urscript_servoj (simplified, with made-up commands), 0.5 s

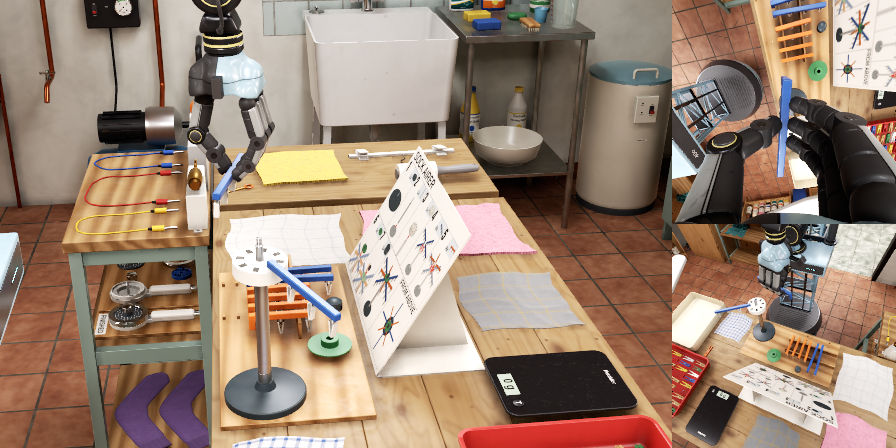R joints -90 18 -91 115 19 65 7, 546 98 1187, 2 -1 -100, 96 -27 2, 6, tips 0 -15 175, 30 15 178, 0 14 178, -30 14 178. Torso joints 493. Camera 499 -1281 1714, 14 90 -42, 99 -15 0
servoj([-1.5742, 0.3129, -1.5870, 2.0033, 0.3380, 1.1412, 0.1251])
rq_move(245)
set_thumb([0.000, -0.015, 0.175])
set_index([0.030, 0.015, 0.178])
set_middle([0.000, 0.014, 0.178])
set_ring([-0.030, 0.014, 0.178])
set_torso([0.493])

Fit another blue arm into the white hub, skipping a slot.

servoj([-1.5051, 0.4031, -1.8428, 2.1252, 0.3986, 1.1176, 0.3893])
rq_move(255)
set_thumb([0.000, 0.007, 0.164])
set_index([0.030, 0.002, 0.173])
set_middle([0.000, -0.001, 0.172])
set_ring([-0.030, 0.002, 0.173])
